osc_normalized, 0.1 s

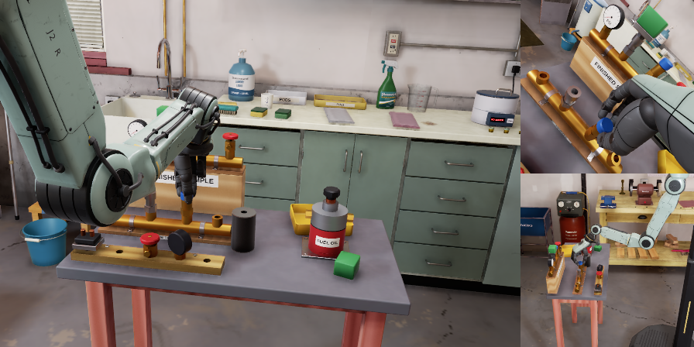R 644 130 115, 0 0 -100, 84 55 0, 22, tips 15 32 148, 33 73 149, 4 73 150, -13 52 67. Base. Camera -210 -403 530, 87 35 -34, 39 -92 5

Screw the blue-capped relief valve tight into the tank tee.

[0.000, 0.003, 0.013, 0.000, 0.000, 0.045, 0.62, 0.000, 0.000, 0.000, -0.001, 0.011, 0.006, 0.000, 0.000, 0.000, 0.000, 0.000, 0.000, 0.000, 0.000, 0.000]
